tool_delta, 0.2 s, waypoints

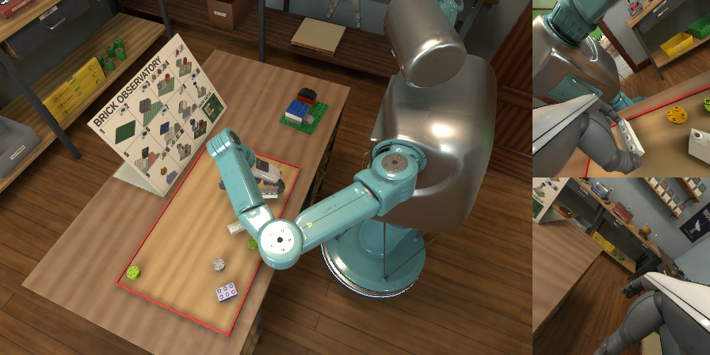R 289 684 1142, 0 100 0, -82 0 57, 96, tips 15 -12 123, 21 106 124, 4 106 125. L 9 833 502, 0 100 0, -100 0 -2, 38, tips 15 -10 124, 15 -83 125, 6 -44 65. Base. Camera 888, 1 83 55, 100 -1 0

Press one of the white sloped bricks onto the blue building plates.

R500500500 L484494470500500486485t501480498i502519498m500499499
